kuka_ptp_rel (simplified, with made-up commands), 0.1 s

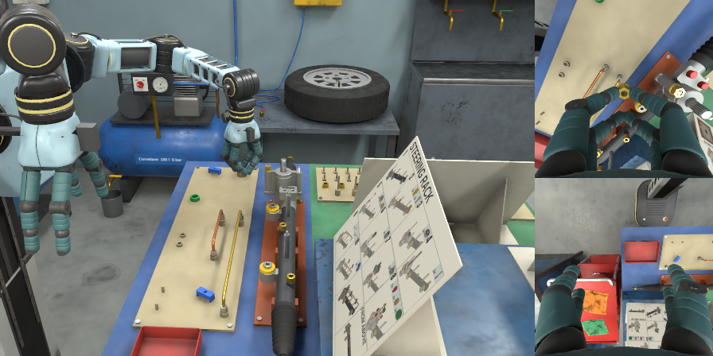R joints 30 120 -5 123 -52 97 116, 308 -361 411, 0 0 -100, 0 100 0, 112, tips 19 -66 131, 19 66 131, -19 66 131, -19 -66 131. L joints 73 58 -79 106 -100 89 84, 461 250 168, 0 0 -100, 80 60 0, 9, tips 19 13 130, 19 -12 131, -19 -5 128, -19 6 128. Torso joints 865. Base. Camera 594 -893 757, -5 88 -47, 100 6 0

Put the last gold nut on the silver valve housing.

L: PTP_REL {A1 0.48, A2 -1.28, A3 0.63, A4 -3.16, A5 0.10, A6 0.78, A7 5.16}
L: GRIP(0.0)
